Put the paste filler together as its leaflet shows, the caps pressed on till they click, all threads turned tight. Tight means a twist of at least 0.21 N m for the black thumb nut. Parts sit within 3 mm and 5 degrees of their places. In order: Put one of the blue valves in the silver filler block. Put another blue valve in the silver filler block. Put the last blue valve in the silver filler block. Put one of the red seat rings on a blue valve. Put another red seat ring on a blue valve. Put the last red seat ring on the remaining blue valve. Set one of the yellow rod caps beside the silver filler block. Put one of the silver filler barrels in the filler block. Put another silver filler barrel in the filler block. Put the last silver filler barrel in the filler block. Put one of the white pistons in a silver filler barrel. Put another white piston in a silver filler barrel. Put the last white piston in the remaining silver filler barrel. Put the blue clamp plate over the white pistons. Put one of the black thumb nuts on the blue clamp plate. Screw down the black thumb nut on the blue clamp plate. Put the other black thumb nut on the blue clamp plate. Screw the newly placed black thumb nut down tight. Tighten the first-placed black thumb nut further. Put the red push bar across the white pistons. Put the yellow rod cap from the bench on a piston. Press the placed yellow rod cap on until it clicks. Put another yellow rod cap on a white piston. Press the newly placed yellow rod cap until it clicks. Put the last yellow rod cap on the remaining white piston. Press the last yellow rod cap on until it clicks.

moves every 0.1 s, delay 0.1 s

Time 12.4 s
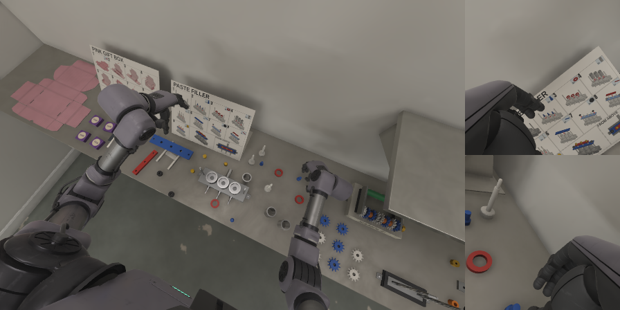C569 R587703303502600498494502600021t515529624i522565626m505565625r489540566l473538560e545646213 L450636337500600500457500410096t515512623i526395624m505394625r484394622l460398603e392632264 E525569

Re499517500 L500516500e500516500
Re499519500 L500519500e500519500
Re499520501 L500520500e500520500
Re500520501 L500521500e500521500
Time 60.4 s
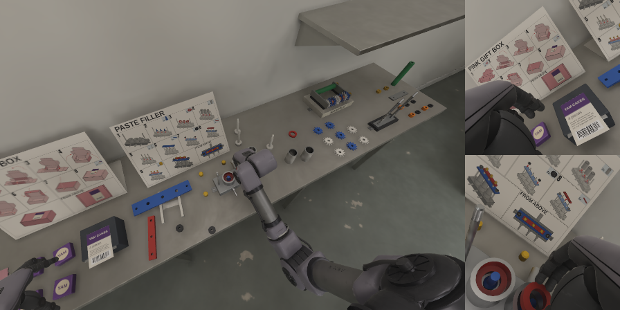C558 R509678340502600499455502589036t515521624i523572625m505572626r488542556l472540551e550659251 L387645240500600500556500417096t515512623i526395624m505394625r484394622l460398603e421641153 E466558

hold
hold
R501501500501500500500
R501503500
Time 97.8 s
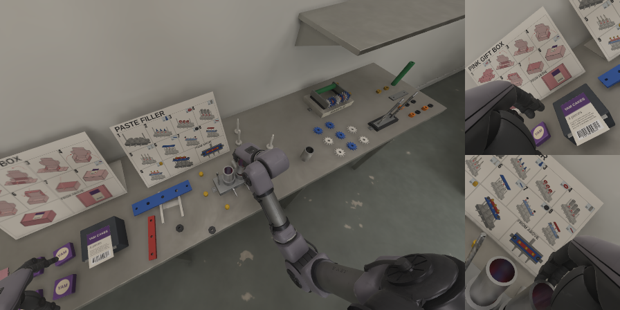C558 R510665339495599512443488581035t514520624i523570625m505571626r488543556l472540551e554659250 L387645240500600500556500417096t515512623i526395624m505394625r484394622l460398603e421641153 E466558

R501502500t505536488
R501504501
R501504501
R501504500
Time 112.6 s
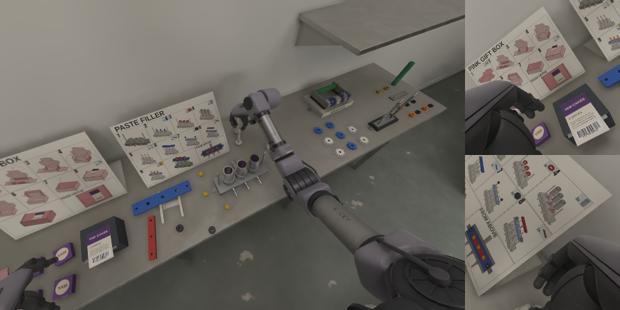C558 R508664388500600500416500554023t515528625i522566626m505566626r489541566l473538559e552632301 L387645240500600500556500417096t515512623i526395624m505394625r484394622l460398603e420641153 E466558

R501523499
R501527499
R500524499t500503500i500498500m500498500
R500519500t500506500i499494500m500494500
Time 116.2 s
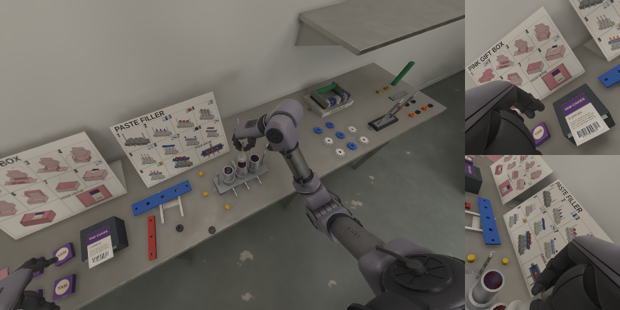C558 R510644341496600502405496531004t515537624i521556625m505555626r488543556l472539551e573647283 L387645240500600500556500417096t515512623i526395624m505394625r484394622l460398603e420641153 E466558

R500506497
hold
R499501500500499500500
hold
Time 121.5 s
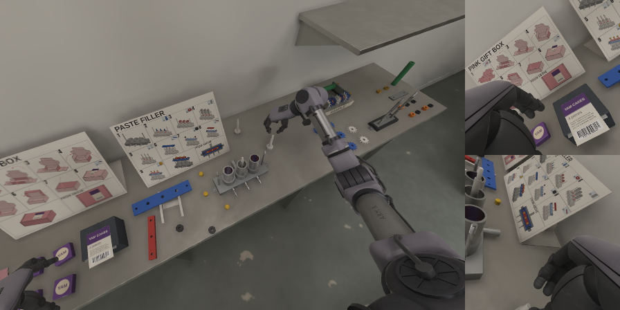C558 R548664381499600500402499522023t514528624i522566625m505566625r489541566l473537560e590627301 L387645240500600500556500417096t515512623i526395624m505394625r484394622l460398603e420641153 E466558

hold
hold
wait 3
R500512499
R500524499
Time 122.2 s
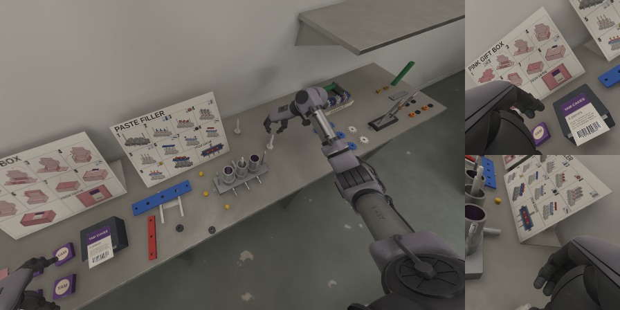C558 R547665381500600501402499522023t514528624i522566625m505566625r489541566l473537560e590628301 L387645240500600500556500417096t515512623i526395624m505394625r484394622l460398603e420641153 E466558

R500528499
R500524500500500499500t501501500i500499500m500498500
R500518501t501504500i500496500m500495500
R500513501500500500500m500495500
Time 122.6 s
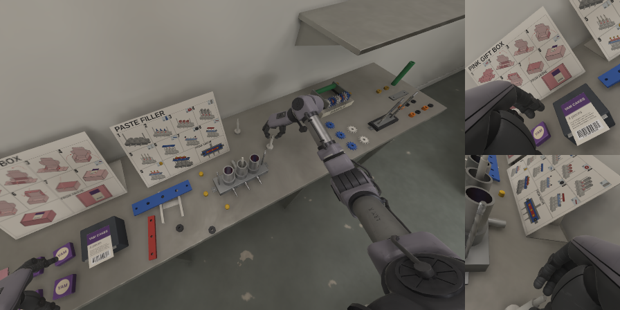C558 R547676381500600500402500522020t515529624i522565625m505564626r489541566l473537560e586630300 L387645240500600500556500417096t515512623i526395624m505394625r484394622l460398603e420641153 E466558

R500508500t500504500i500496500m500494500
Rt500503500i500496500m500494500
R500500500t500503500i500496500m500494499
Rt500503500i500496500m500494499
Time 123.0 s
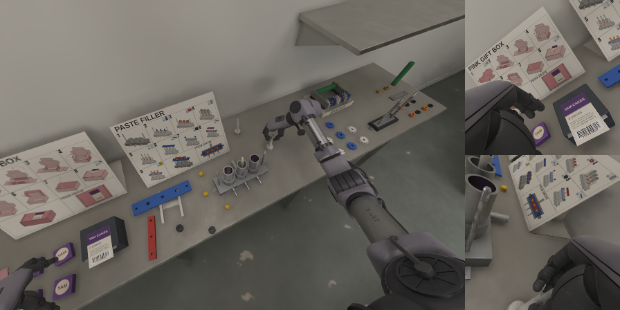C558 R547678381500600500402500522010t515534624i522559625m505557625r489541566l473537560e586631299 L387645240500600500556500417096t515512623i526395624m505394625r484394622l460398603e420641153 E466558

Rt500503500i500495500m500495500
Rt500499500i500495500m500501500
Ri500495500m500501500
Rt500503499i500499499m500498499
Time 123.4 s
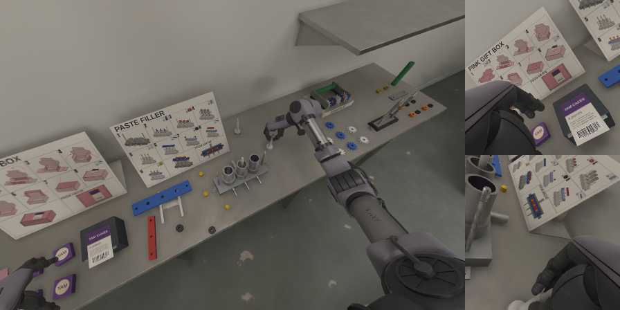C558 R547678381500600500402500522008t515533624i521555626m505556625r489541566l473537560e586631299 L387645240500600500556500417096t515512623i526395624m505394625r484394622l460398603e420641153 E466558

R500496500t500509498i500499499m500495499r500500499l500500499
R500492500r500500497l500500497
R500484500t501507498
R500479500i500497499m500495498r500500497
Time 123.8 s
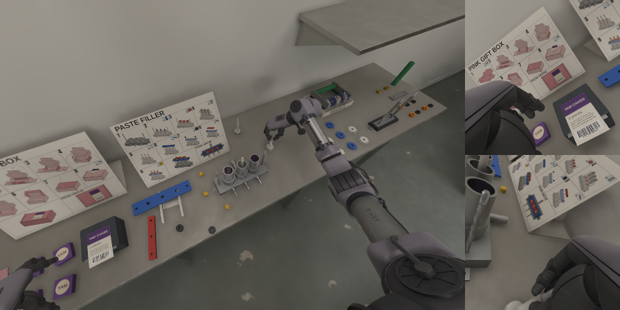C558 R547675381500600500402500522005t515535624i521556625m505555626r489541563l473537557e587630300 L387645240500600500556500417096t515512623i526395624m505394625r484394622l460398603e420641153 E466558

R501484501t501507498i500496499m500494497r500500497l500500498
R500493500l500500498
Rr500500497l500500498
Rt500508498m500496498r500501497l500500498
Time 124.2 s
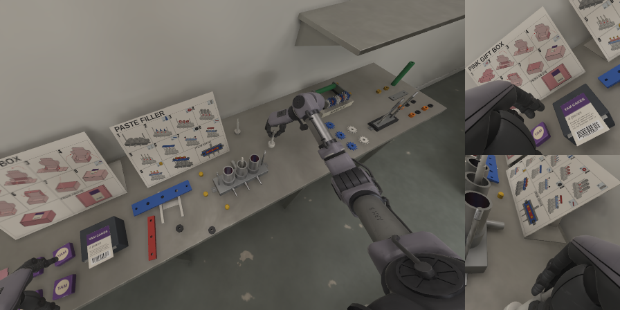C558 R547671381500600500402500522005t516535624i521555625m505553625r489541560l473537555e588629300 L387645240500600500556500417096t515512623i526395624m505394625r484394622l460398603e420641153 E466558

R500499500
R500491500
R498481498r500501498l500501498
R495469494
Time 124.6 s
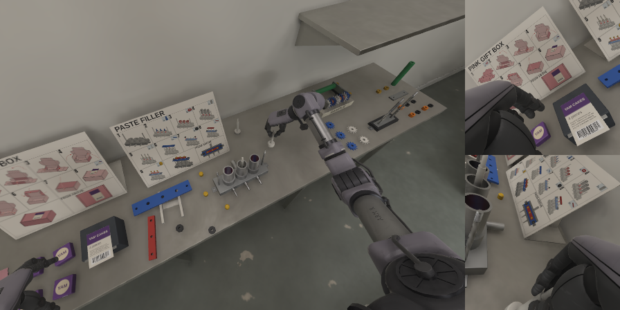C558 R547668381500600500402500522004t516535624i521555625m505554626r488542558l473537554e589628300 L387645240500600500556500417096t515512623i526395624m505394625r484394622l460398603e420641153 E466558

R492461487500499501500
R485455477501499501500
R478452467501499501500t499509497i500496498m500495497l500501499
R471456458501498502500t500510497i500495498m500494497
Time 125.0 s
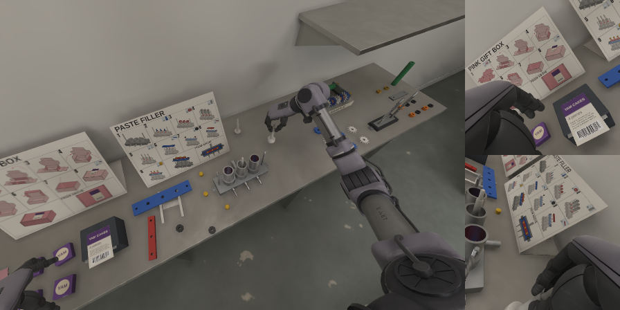C558 R541648372499600502402499521004t516535624i521555625m505554625r488542556l473538552e597626299 L387645240500600500556500417096t515512623i526395624m505394625r484394622l460398603e420641153 E466558

R468464453501498503500t500511497l500501499
R468477451501498503500l500501499
R471491455500498503500
R477506467500499502500r500501499l500501500
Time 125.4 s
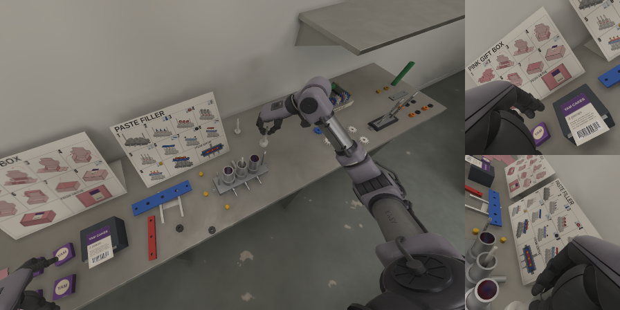C558 R528638352496600504402495518004t515536624i521555625m505554625r488542556l472540551e602628294 L387645240500600500556500417096t515512623i526395624m505394625r484394622l460398603e420641153 E466558

R484517478500499502500
R492520489
R498516496
R500509500
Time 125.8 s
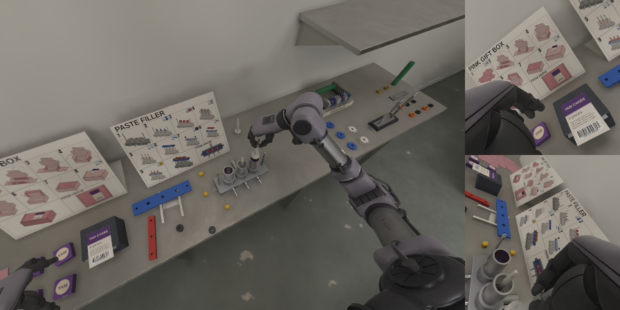C558 R524644346494600504402494517004t515536624i521555625m505554625r488543555l472540551e600634289 L387645240500600500556500417096t515512623i526395624m505394625r484394622l460398603e421641153 E466558

hold
hold
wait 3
R500499501
hold
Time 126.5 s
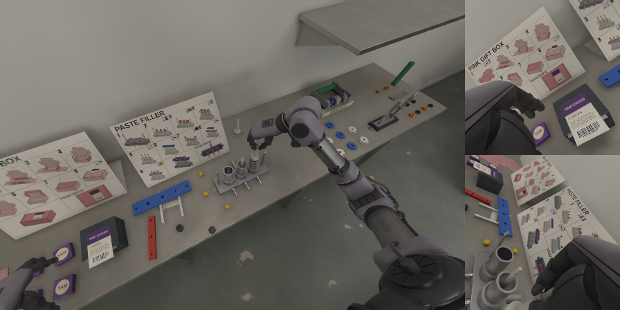C558 R524646347494600504402494517004t515536624i521555625m505554625r488543555l472540551e600634289 L387645240500600500556500417096t515512623i526395624m505394625r484394622l460398603e420641153 E466558

hold
hold
R499501500500500499500
R499503501500500497500
R499505501
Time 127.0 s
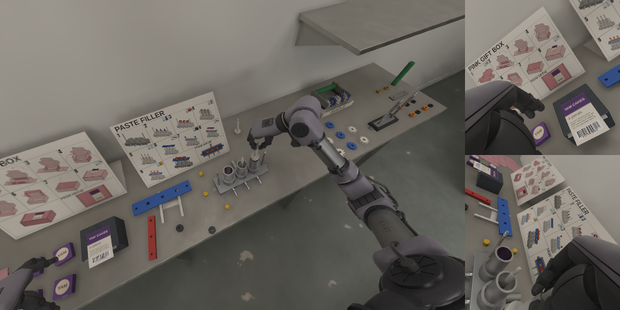C558 R524646347495600504402495517004t515536624i521555625m505554625r488543555l472540551e597635289 L387645240500600500556500417096t515512623i526395624m505394625r484394622l460398603e420641153 E466558

R499506501
R501510500
R500513500
R500516500
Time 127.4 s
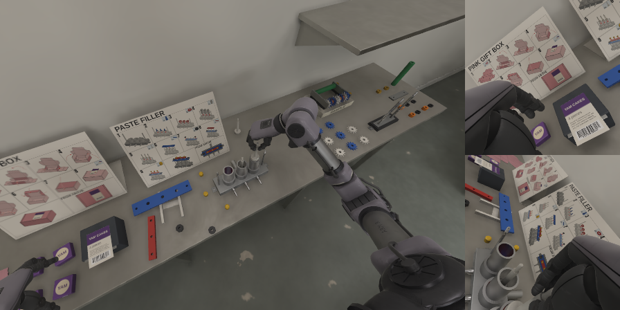C558 R524649347497600504402496517004t515536624i521555625m505554625r488543555l472540551e596637287 L387645240500600500556500417096t515512623i526395624m505394625r484394622l460398603e420641153 E466558

R500518500
R500519500
R500518499
R500515500m500493496
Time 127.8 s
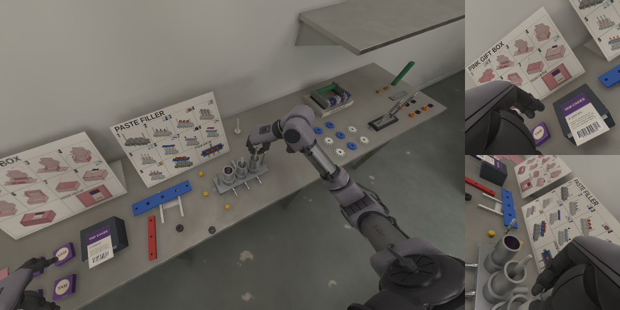C558 R524658347497600504402496517004t515536624i521555625m505554625r488543555l472540551e595641284 L387645240500600500556500417096t515512623i526395624m505394625r484394622l460398603e420641153 E466558

R500513500
R500509500
R500505500
R500502500
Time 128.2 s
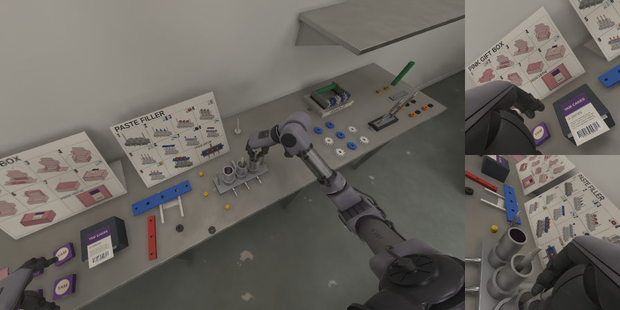C558 R524662347497600504402496517004t515536624i521555625m505553625r488543555l472540551e594642282 L387645240500600500556500417096t515512623i526395624m505394625r484394622l460398603e420641153 E466558

hold
R500500500
hold
Rt500508498i500496499m500495498
Rt500503499i500499499m500498499
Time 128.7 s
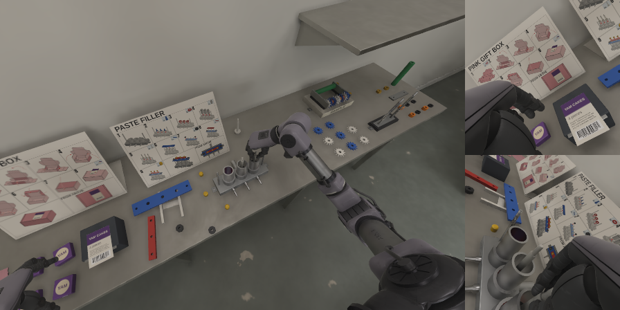C558 R524662347497600504402496517004t515535624i521555625m505554625r488543555l472540551e594642282 L387645240500600500556500417096t515512623i526395624m505394625r484394622l460398603e420641153 E466558

Rt500499500i500501500m500501500
hold
Rt500499500i500501500m500501500
Ri500501500
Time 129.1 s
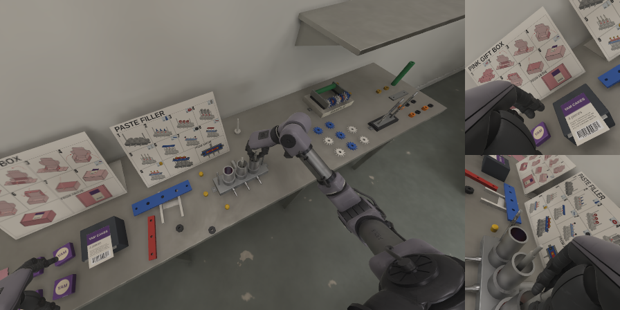C558 R524662347497600504402496517008t515534625i521557625m505555626r488543555l472540551e594642282 L387645240500600500556500417096t515512623i526395624m505394625r484394622l460398603e420641153 E466558

Rt500497500i500503500m500503500
Rt500495499i501506500m500509499r500499503l500499502
Rt500496500r500499505l500499504
Rt500498500m500505500r500499505l500499504
R500499500i500502500m500502500r500499505l500499505
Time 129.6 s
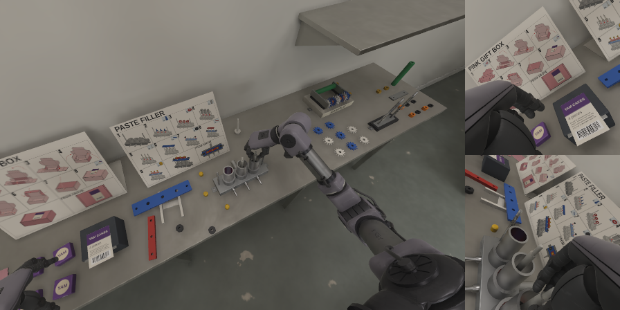C558 R524662347497600504402496517019t515529624i522563625m505564625r488542560l473539554e594642282 L387645240500600500556500417096t515512623i526395624m505394625r484394622l460398603e420641153 E466558

R500492500t500499500i500503500m500502500r500499505l500499504
R500483500m500502500r500499504l500499504
R500472501r500499503
R499465503499502500500t500499500r500499502
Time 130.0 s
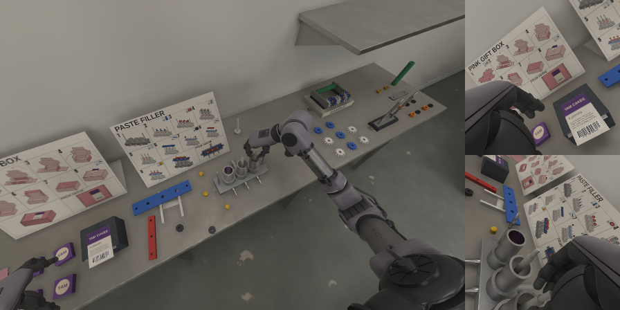C558 R524656347497600504402496517022t515529624i522565625m505565625r489541565l473538559e595640285 L387645240500600500556500417096t515512623i526395624m505394625r484394622l460398603e420641153 E466558

R495464518499508500500
R490469535499515500500
R485484548499521500500
R483497555499524499500
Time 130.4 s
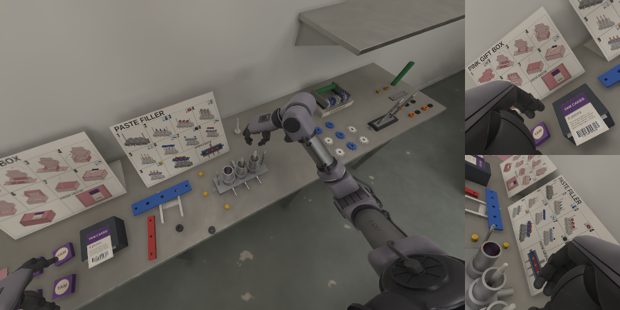C558 R521644357497600503405496532023t515528624i522566625m505565625r489540566l473538559e582638294 L387645240500600500556500417096t515512623i526395624m505394625r484394622l460398603e420641153 E466558

R483507556499525499500
R484512556499525499500
R484518556500525499500
R484521555500525499500
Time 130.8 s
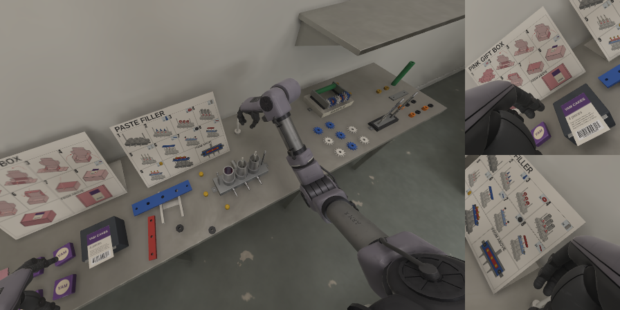C558 R514648383498600500426499567023t515528624i522566625m505566625r489540566l473538559e559634300 L387645240500600500556500417096t515512623i526395624m505394625r484394622l460398603e421641153 E466558

R485524550500523499500
R487525543501520498500
R490526534501516498500
R492525526501511499500
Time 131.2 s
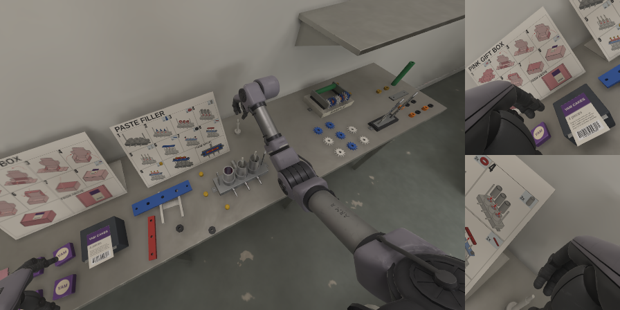C558 R508656400500600499446500584023t515528624i522566625m505566625r489540566l473538559e543624306 L387645240500600500556500417096t515512623i526395624m505394625r484394622l460398603e421641153 E466558

R496522516501507499500
R498518508501504499500
R500511503501502500500
hold
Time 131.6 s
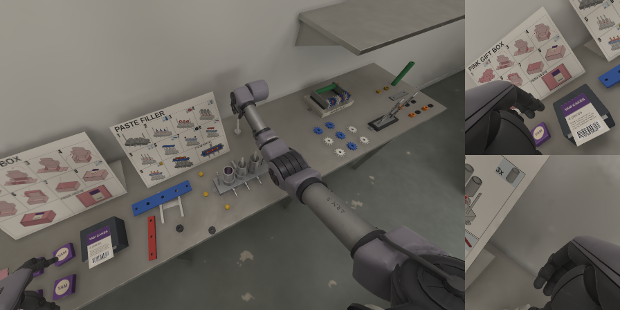C558 R507664406500600499454501589023t515528624i522566625m505566625r489540566l473538559e539619308 L387645240500600500556500417096t515512623i526395624m505394625r484394622l460398603e421641153 E466558

hold
hold
R500512500
R500524500
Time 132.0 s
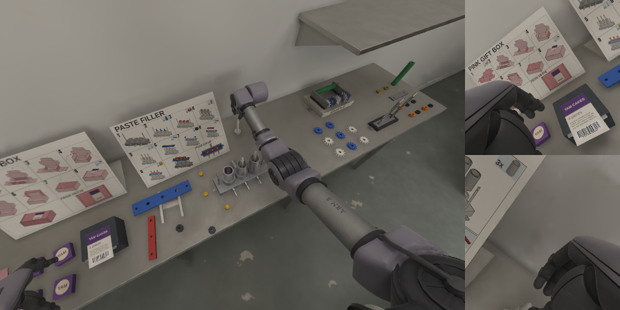C558 R507665407500600500454500589023t515528624i522566625m505566625r489540566l473538559e539619308 L387645240500600500556500417096t515512623i526395624m505394625r484394622l460398603e420641153 E466558

R500528500
R500523500t500502500i500499500m500499500
R500517500t500505500i500496500m500496500
R500514500
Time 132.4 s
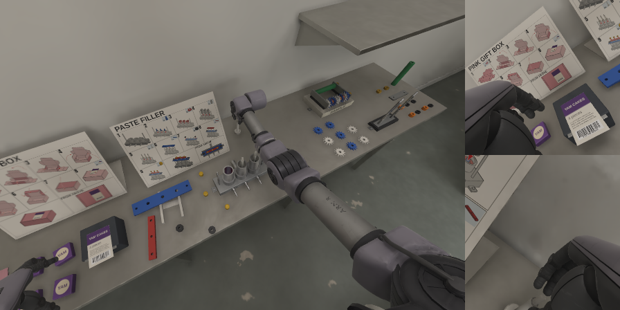C558 R507676407500600500454500589020t515530624i522565625m505564625r489540566l473538559e538618308 L387645240500600500556500417096t515512623i526395624m505394625r484394622l460398603e420641153 E466558

R500508500t500504500i500496500m500496500
Rt500504500i500495500m500496500
Rt500504500m500496500
Rt500504500i500495500m500496500
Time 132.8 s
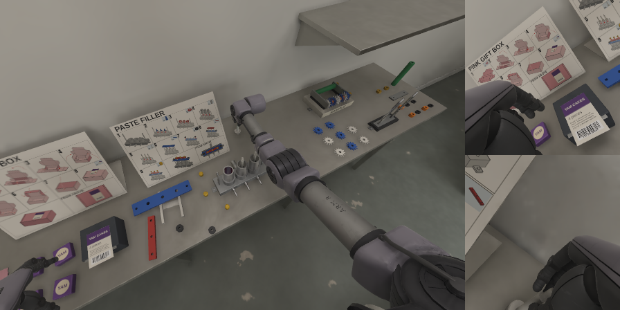C558 R507678407500600500454500589011t515534624i522560625m505560625r489540566l473538559e538617308 L387645240500600500556500417096t515512623i526395624m505394625r484394622l460398603e420641153 E466558

Rt500504500i500495500m500496500
Rt500499500i500499500m500496500
Rm500495500
R500500500t500503499i500498499m500500499
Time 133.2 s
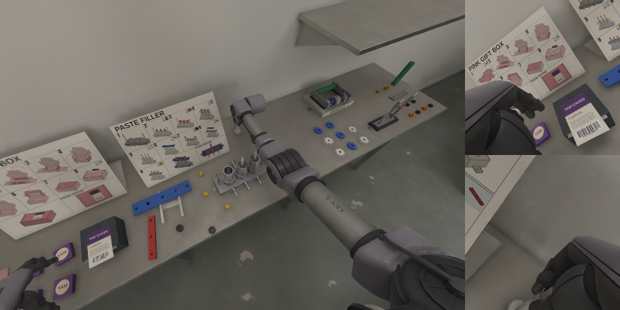C558 R507678407500600500454500589007t515534625i521557626m505555625r489540566l473538559e538617308 L387645240500600500556500417096t515512623i526395624m505394625r484394622l460398603e420641153 E466558

R500497500t500509498i500495499m500500499r500500499
R500492500t501513497i499494499m500499499r500500497l500500497
R500484500t501510497m500497498
R500479500i499494498r500500497
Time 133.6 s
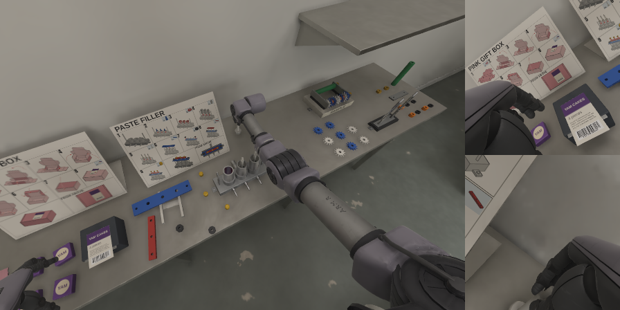C558 R507676406500600500454500589005t515537624i521557626m505556625r489540564l473538558e539619308 L387645240500600500556500417096t515512623i526395624m505394625r484394622l460398603e420641153 E466558

R500483501m500495498r500500497l500500498
Rm500496499l500500498
Rr500500497l500500498
hold
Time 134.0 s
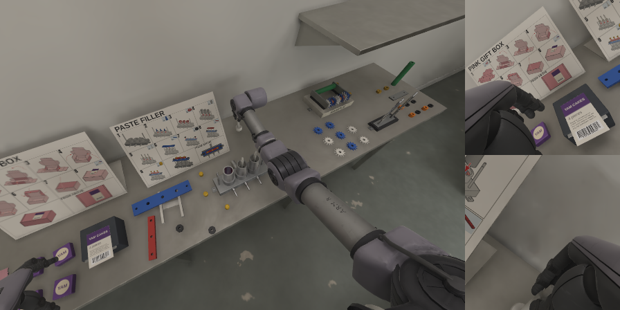C558 R507671407500600500454500589004t515537624i521556626m505556625r489540561l473538555e539619308 L387645240500600500556500417096t515512623i526395624m505394625r484394622l460398603e420641153 E466558

R500498500r500501497l500501498
R500492499
R503484498t502509497i499494497r500501498l500501498
R508475496500502500500t502510497r500501498l500501498
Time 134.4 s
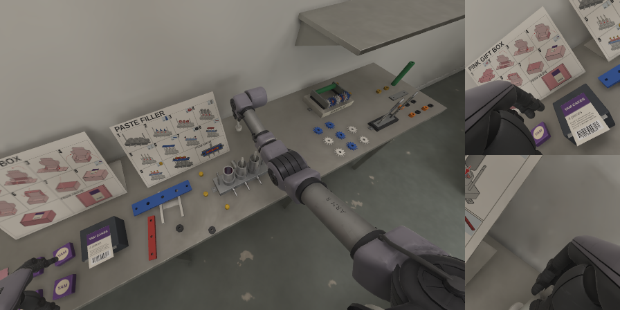C558 R507668406500600500454500589004t515537624i521556626m505556625r488541558l473539553e540620307 L387645240500600500556500417096t515512623i526395624m505394625r484394622l460398603e420641153 E466558

R515470492500504500500
R524471487500505500500i499493498m500496498r500501499l500501499
R530477483500506500500t502512497i499492498
R530488483500507500500
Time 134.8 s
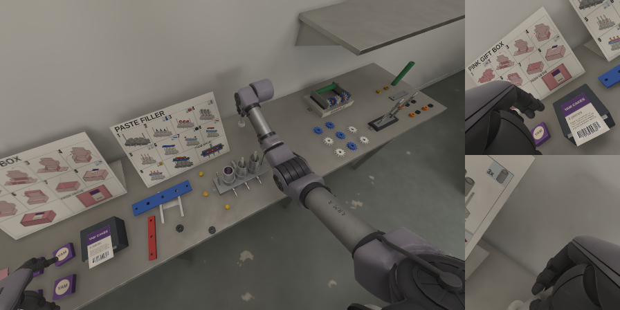C558 R516656401500600501461499592004t515537624i521556626m505555625r488542556l472540551e548628304 L387645240500600500556500417096t515512623i526395624m505394625r484394622l460398603e420641153 E466558

R524499486499506500500t502512496
R514503492
hold
hold
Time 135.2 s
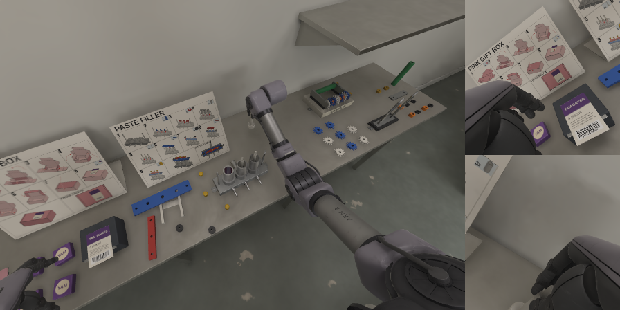C558 R523655398500600500466500594004t515537624i521556626m505555625r488542556l472540551e554632301 L387645240500600500556500417096t515512623i526395624m505394625r484394622l460398603e420641153 E466558

hold
hold
hold
B499503501
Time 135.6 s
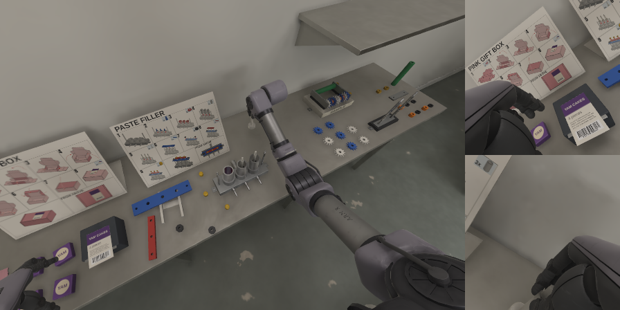C558 R523655398500600500466500594004t515537624i521556626m505555625r488542556l472540551e554632301 L387645240500600500556500417096t515512623i526395624m505394625r484394622l460398603e420641153 E466558

B495511504
R499501499 B489523508
B483535512
B477545516
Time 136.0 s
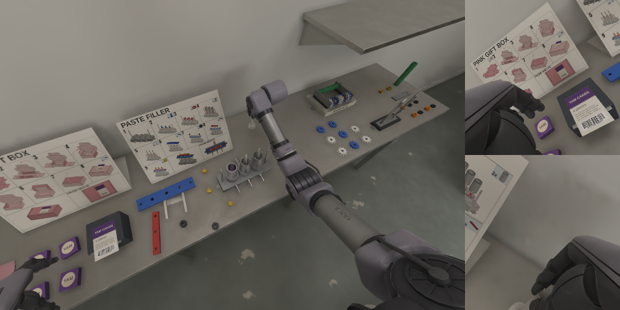C558 R512649391500600500465500594004t515537624i521556626m505555625r488542556l472540551e546625297 L378638232500600500557500418096t515512623i526395624m505394625r484394622l460398603e413634148 E466558

B473553519
B472557520
B472557520
B473555520
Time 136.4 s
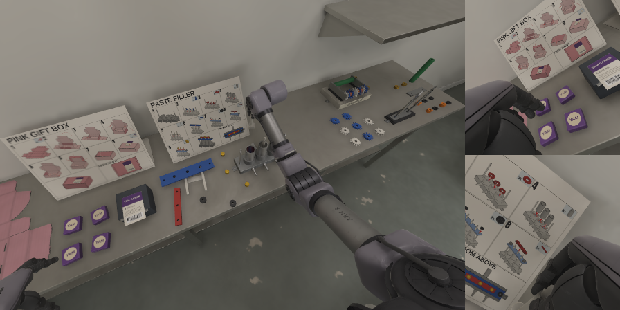C558 R511651390500600500465500594004t515537624i521556626m505555625r488542556l472540551e546628296 L377641231500600500557500418096t515512623i526395624m505394625r484394622l460398603e413636148 E466558

B474551519
B478544516
B483535512
B489523508
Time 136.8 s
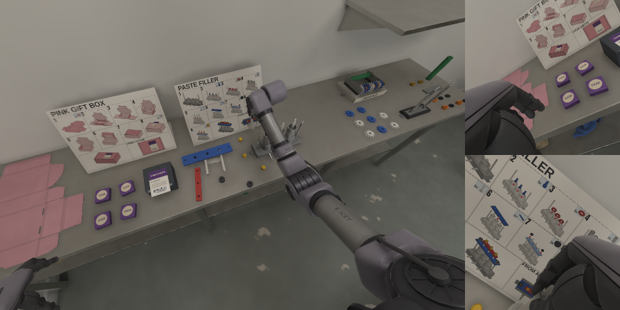C558 R516650394500600500464500593004t515537624i521556626m505555625r488542556l472540551e551626300 L383639234500600500557500418096t515512623i526395624m505394625r484394622l460398603e419634150 E466558

B495510504
hold
Rt501511497i499491497
hold
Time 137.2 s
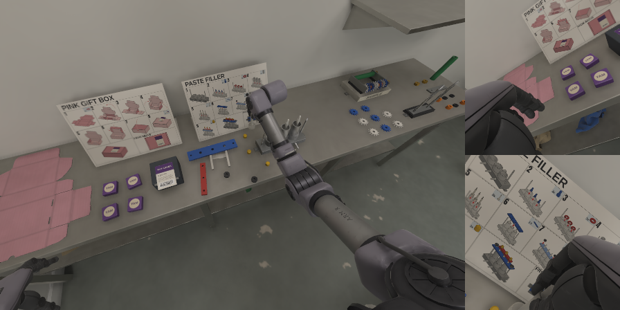C558 R522652400500600500466500594004t515537624i521556626m505555625r488542556l472540551e553628303 L385641243500600500555500417096t515512623i526395624m505394625r484394622l460398603e418637156 E466558

hold
hold
hold
R501492500
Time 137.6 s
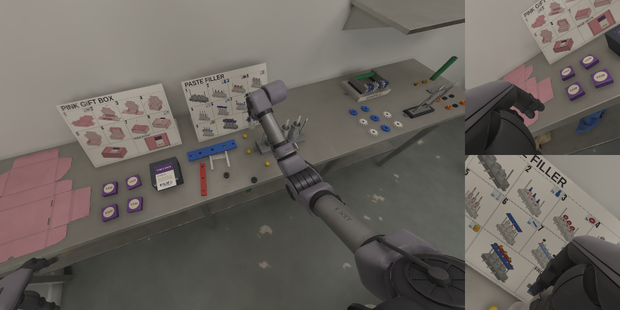C558 R522652399500600500466500594004t515537625i521556626m505555625r488542556l472540551e553628303 L385641243500600500556500417096t515512623i526395624m505394625r484394622l460398603e418637156 E466558

R503485498
R508477496
R516474492501500501500
R527475486501500503500
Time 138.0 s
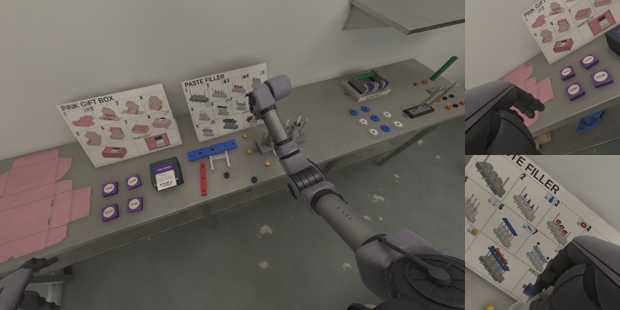C558 R525643398499600501466499594004t515537625i521556626m505555625r488542556l472540551e556628304 L385641243500600500555500417096t515512623i526395624m505394625r484394622l460398603e418637156 E466558

R537479480501501503500
R541487478501501503500
R537496479501500503500
R530503483500500503500
